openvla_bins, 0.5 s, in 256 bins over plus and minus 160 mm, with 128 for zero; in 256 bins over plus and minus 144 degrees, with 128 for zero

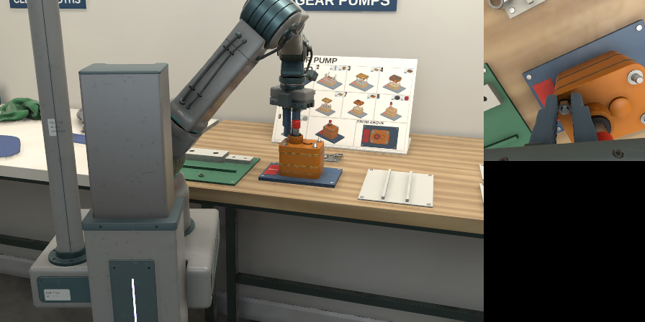R 132 -77 1493, 1 95 31, 79 19 -59, 14. Camera 492, -1 -95 -31

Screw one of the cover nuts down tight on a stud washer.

125 128 129 128 98 118 67
